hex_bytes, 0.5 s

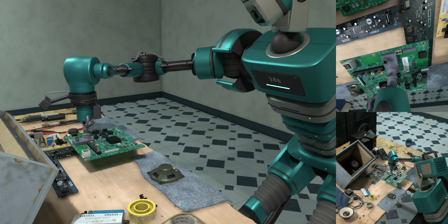R -221 275 722, 0 100 0, -54 0 84, 0. Camera 1040, 0 27 96, 100 1 0

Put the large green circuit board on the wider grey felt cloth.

52FCD77DF7F780473CFFF
